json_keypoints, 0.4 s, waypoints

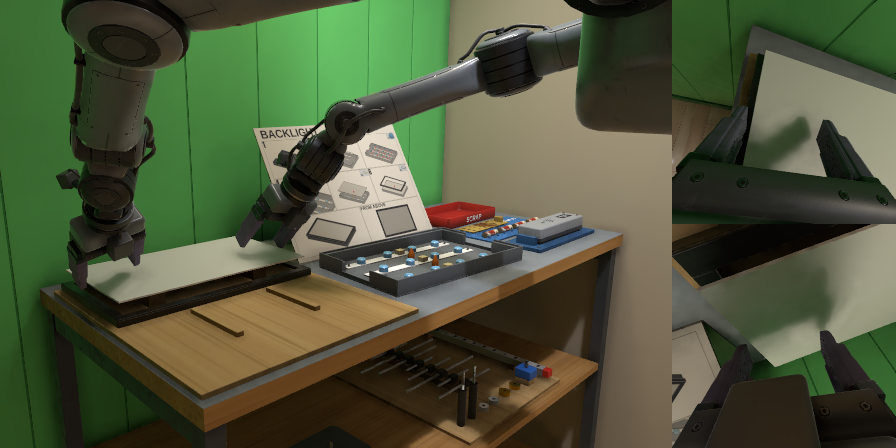R 729 0 65, 61 17 -77, -1 98 21, 80. L 752 291 66, 61 -17 -77, 0 -98 22, 80. Base. Camera -152 641 342, 71 -67 -22, -69 -73 0
{"right": {"points": [655.5, -20.3, 157.5, 729.4, -48.7, 54.3, 728.7, 49.4, 75.6]}, "left": {"points": [678.0, 311.5, 158.2, 751.6, 242.0, 76.5, 751.7, 339.8, 54.9]}, "base": [0.0, 0.0, 0.000]}

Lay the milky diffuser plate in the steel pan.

{"right": {"points": [655.9, -11.9, 149.0, 730.1, -40.1, 46.0, 729.2, 58.0, 67.4]}, "left": {"points": [678.4, 303.6, 149.8, 752.2, 234.2, 68.2, 752.4, 331.9, 46.7]}}
